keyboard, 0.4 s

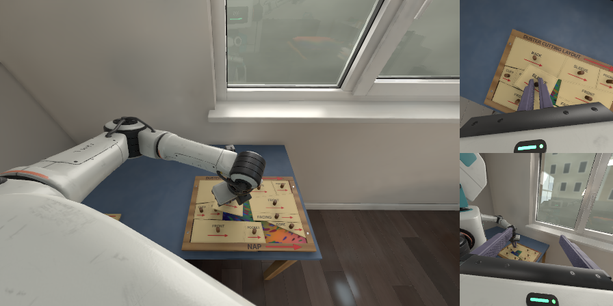R 435 64 -89, -47 13 87, 88 8 46, 128. L -1 506 271, -15 95 26, 87 0 49, 12. Base. Head 26 46. Camera 587, 0 72 70, 100 0 0

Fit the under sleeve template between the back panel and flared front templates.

L> d24 f10 s7 q10 x11
